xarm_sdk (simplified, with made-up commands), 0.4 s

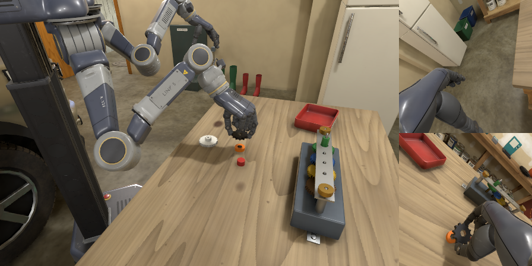R 453 -399 60, 1 -1 -100, 74 -67 2, 25, tips 15 19 124, 15 73 125, 6 45 63, -10 43 56, -22 42 51. L 542 133 186, 0 0 -100, -100 0 0, 96, tips 15 12 123, 21 -106 124, 4 -106 125, -13 -107 122, -28 -104 102. Base. Camera 174 -912 429, 25 81 -53, 95 -32 -5
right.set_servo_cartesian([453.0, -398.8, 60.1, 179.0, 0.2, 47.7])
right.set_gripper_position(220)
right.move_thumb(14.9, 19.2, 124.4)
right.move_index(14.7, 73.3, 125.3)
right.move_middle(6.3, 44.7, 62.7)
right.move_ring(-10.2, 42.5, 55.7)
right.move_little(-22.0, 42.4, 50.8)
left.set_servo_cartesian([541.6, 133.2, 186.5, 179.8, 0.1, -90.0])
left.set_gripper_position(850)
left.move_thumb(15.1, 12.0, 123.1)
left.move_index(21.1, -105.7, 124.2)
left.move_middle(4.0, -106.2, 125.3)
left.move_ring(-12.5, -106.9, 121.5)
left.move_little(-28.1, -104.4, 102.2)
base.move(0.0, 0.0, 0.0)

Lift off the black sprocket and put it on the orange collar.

right.set_servo_cartesian([454.8, -398.4, 24.5, 179.0, 0.2, 47.5])
right.set_gripper_position(85)
right.move_thumb(15.4, 33.6, 121.4)
right.move_index(16.5, 58.6, 122.3)
right.move_middle(6.4, 44.6, 62.4)
right.move_ring(-10.5, 42.0, 56.0)
right.move_little(-21.5, 41.9, 51.2)
left.set_servo_cartesian([541.5, 133.2, 186.5, 179.9, 0.1, -90.0])
base.move(-0.1, 0.1, 0.0)
